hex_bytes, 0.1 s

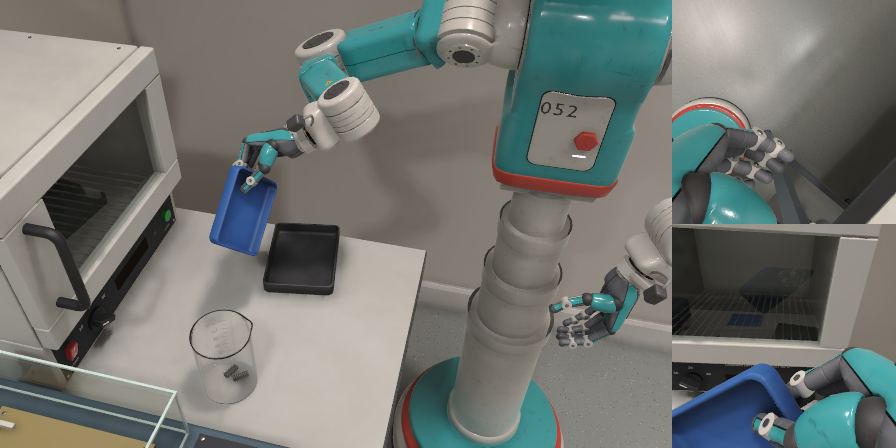R -122 492 621, -48 65 -59, -79 -3 61, 0, tips 10 24 82, 14 34 83, 3 33 82, -7 31 80, -19 31 72. L 258 578 466, -93 36 1, -36 -92 18, 39, tips 10 -6 82, 14 -56 83, 3 -56 83, -8 -56 80, -18 -57 72. Camera 671, 0 67 74, 100 1 0

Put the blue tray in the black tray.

77584B7BF8567DF8C4FFF800800800800800800800800800800800800800800800800800800800800800600800800800800800800800800800800800800800800800
